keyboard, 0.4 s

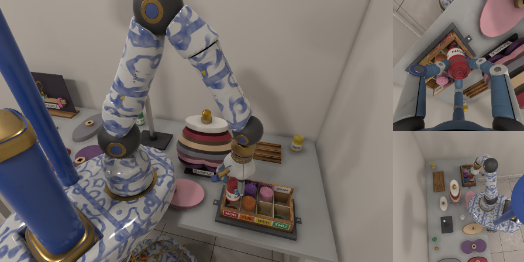R 112 580 497, -2 98 19, -10 -19 98, 40, tips 0 -27 146, 25 15 146, -24 14 146. Base. Camera 740, -1 60 80, 100 2 0

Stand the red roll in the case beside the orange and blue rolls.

> f60 x15
